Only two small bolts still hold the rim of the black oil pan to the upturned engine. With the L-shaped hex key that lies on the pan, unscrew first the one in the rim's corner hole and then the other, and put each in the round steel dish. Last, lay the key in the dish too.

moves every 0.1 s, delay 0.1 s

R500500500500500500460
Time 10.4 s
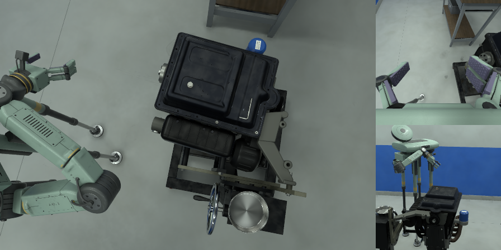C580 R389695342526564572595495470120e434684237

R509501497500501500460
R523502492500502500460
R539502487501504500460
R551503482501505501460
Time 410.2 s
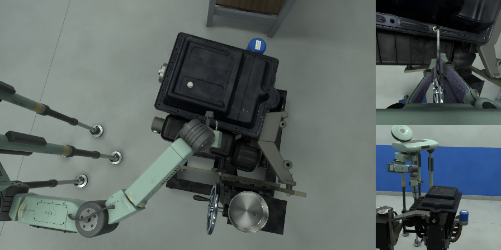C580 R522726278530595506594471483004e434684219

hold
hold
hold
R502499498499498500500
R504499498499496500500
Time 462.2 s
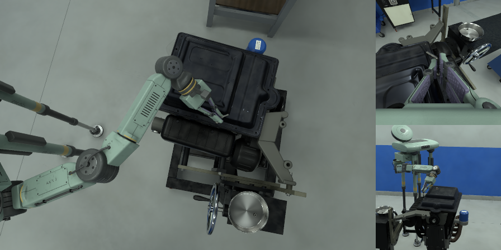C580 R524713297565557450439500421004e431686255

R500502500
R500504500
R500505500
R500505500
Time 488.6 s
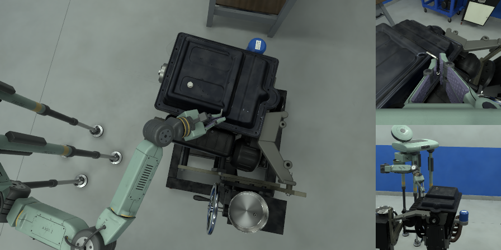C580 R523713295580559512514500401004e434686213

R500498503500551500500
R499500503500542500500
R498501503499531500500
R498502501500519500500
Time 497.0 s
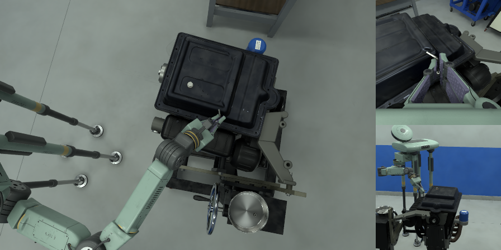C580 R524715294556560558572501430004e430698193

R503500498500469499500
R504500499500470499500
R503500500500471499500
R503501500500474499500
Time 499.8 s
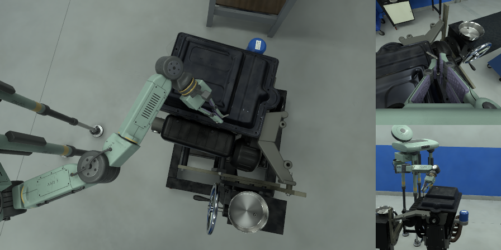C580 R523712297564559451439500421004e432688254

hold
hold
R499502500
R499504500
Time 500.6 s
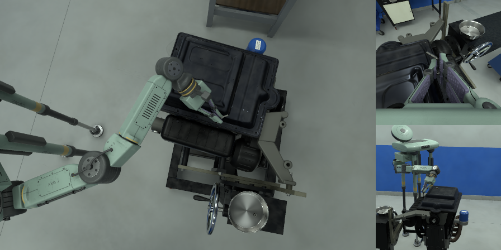C580 R523714297564559451439500421004e432689254

R500502499500496501500
R500501499500491501500
R500501498500484501500
R500500498500478500500
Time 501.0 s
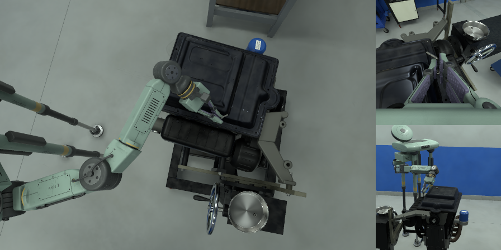C580 R523714296570559460450500413004e434687244

R500501497500474500500
R500501497500471500500e503501442
R500500497500470501500
R500500497499469501500
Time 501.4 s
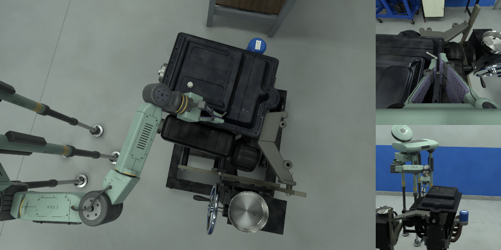C580 R523714295580559491489501401004e435687220

R500501498499468500500
R501501498500469500500
R501501498500469501500
R501501498499469500500
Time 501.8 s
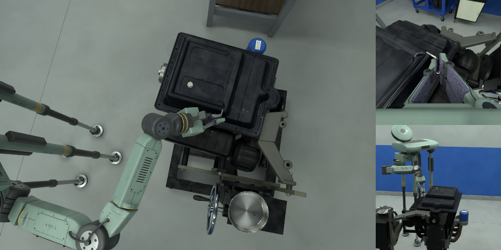C580 R523715295575560527534501406004e432692201

R502501498499469500500
R502500498500469500500
R502500498500469500500
R503500499500469500500
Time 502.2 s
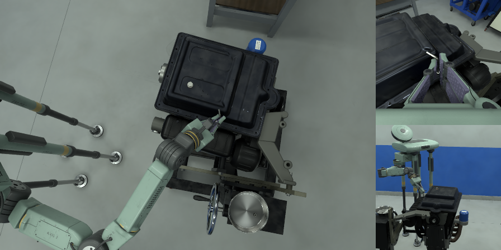C580 R524714294556560558572501430004e431701193

R503500499500469500500
R503500499500470499500
R503500500500472499500
R503500500501474499500
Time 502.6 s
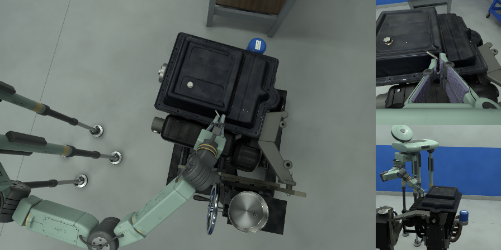C580 R525714293524560576595502468004e435707205

R502500500501480498500
R501500501500485498500
R501496501499492499500
R501492501500499500500
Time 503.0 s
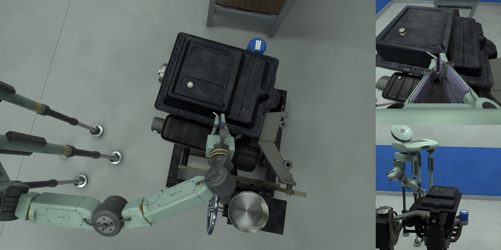C580 R525714293506559580600501491004e438702220

R500491500500508499500
R500496499499516499500
R499499500500524500500
R498499501500531500500
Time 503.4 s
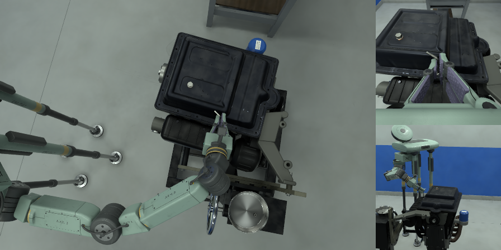C580 R525712293524560577595500470004e436705206

R496499501500535500500e487491459
R496499501501535500500
R496501502501534500500e493473489
R497501502500534501500e496471503
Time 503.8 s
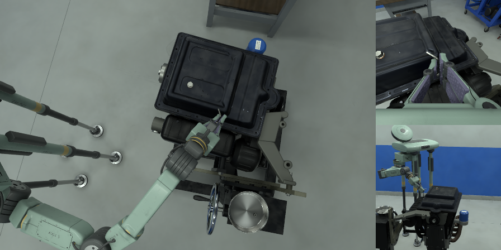C580 R524712294558559555569500427004e431697194

R498500503500536501500
R499500503500541501500
R499499504500548500500
R500499504500552500500
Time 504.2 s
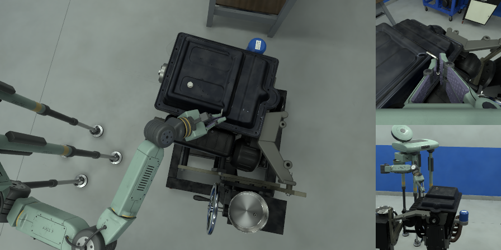C580 R523712295579560514518500402004e432685207

R500498504499553499500
R499499503499548500500
R498499503499540500500
R498501502500528500500
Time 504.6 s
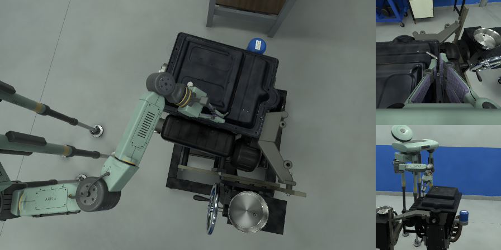C580 R524711296570559461452500412004e433684244

R498502501500517500500
R499502500500508500500
hold
R500501500
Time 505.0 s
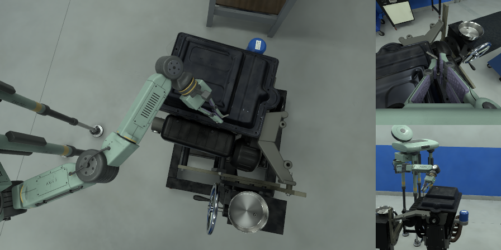C580 R523712297564559450438500421004e431686255

hold
hold
R500502500
R500504500500500501500
R500505500
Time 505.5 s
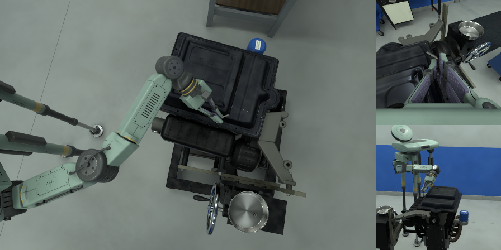C580 R523713297563560451438500421004e431687255

R500504500
R499504500
R500504500
R500505500
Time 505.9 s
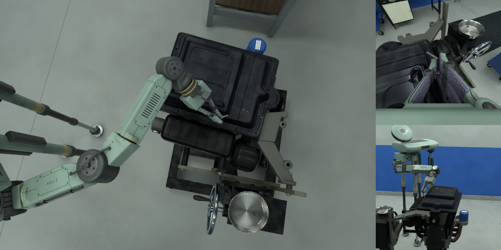C580 R523714297563560451439500421004e431687254

hold
hold
R500502499500499501500
R500501499500495501500
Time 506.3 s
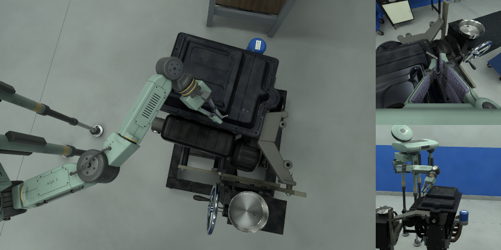C580 R523714297564559451439500421004e432687254

R500501499500491501500
R500501498500484501500
R500501498500478501500
R500501497500474501500
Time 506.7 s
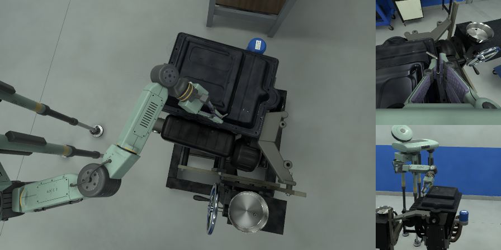C580 R523714296573560466458500409004e434684239

R500501497500471500500
R500500497500469500500
R501500497500468500500
R501501498499469501500
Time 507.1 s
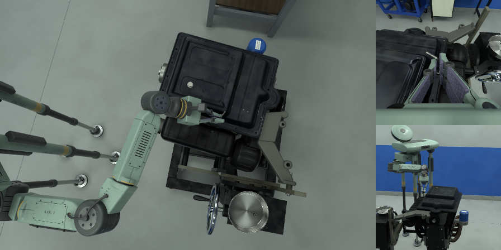C580 R523714295580560501501501400004e433684214

R501501498499470500500
R501501498500469500500
R501501497500469500500
R502501498500469500500
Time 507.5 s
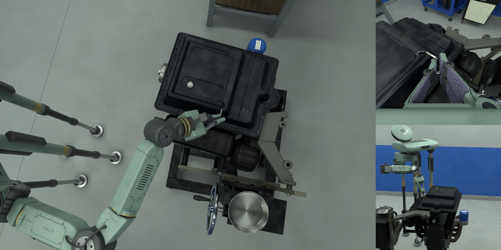C580 R523714294572560536544500410004e430690197

R502500498500469500500e501529485
R503500498500469500500
R503500499500469500500
R503500499500470499500
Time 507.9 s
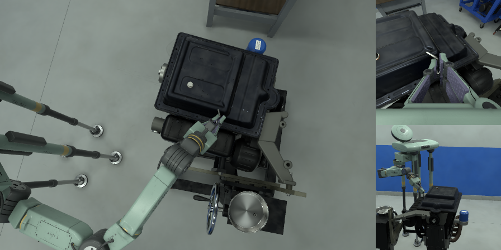C580 R524714294548560564579501439004e432702195

R503500499500470499500
R503500500500472499500
R503500500500474499500
R502500501500479498500
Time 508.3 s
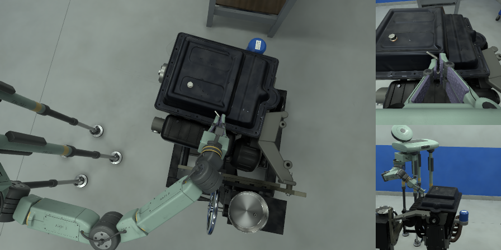C580 R525714293517560578597502477004e436705209

R501500501500485499500
R501496501500492499500
R500492501500499499500
R500490500500509499500
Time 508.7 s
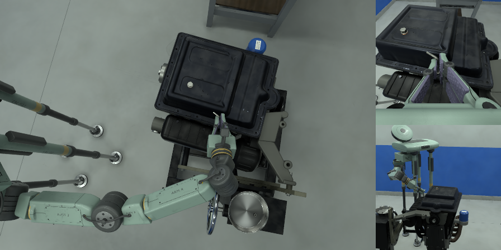C580 R525713293507559580600501491004e438701220

R500495499499517500500
R499499499500524500500
R498499501500530500500
R496499501500533500500
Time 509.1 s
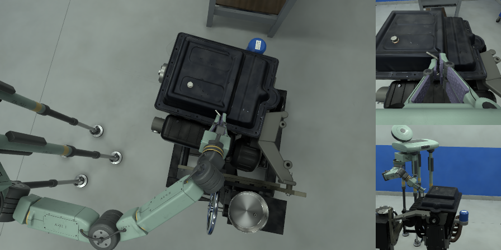C580 R525712293533560573591500459004e434703201

R496500501500533500500
R497501501500533500500
R497501502500534500500e494465503
R497500502500534500500e502486515
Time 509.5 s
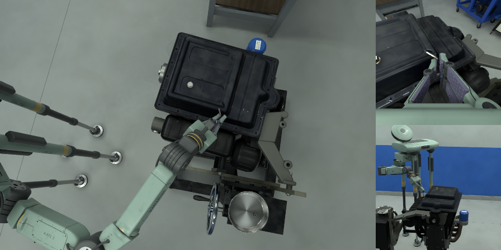C580 R524712294563560549561499421004e429690195

R499500503500540501500e508490532
R500500503500546501500
R500499504500550500500
R500498504500554499500
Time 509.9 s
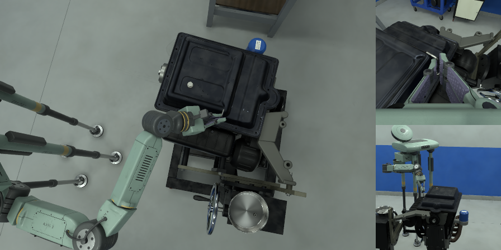C580 R523712295580560502503500400004e433684214

R500499503499550499500
R498499503499541500500
R497500502500530500500
R498502502500519501500
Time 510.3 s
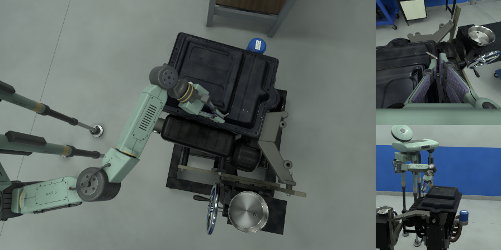C580 R524711296567560456446500416004e432685248

R499503501500509501500
R499502500500503500500
hold
hold
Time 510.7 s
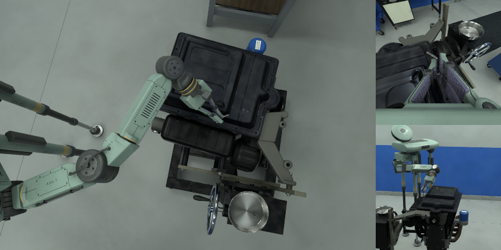C580 R523712297564560451439500421004e431686254

hold
R500502500
R500504500
R500505500
R500505500
